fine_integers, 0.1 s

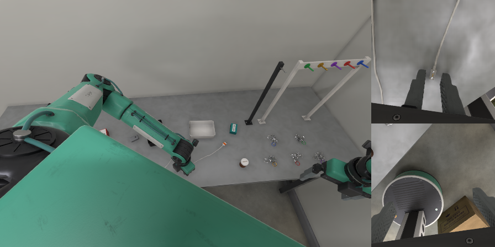R 440 -282 268, 0 1 -100, -1 -100 -1, 110. L 346 176 21, -1 -1 -100, -33 -94 1, 22. Head 29 55. Camera 118 34 800, 50 28 -82, 48 -88 0
44025,-28212,26841,-31338,94,-75,11000,34604,17553,2146,30904,-5292,-67,2174,5040,9610

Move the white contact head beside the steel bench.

44024,-28226,26841,-31346,94,-79,11000,34645,17607,1585,30908,-5291,-59,2174,5040,9607
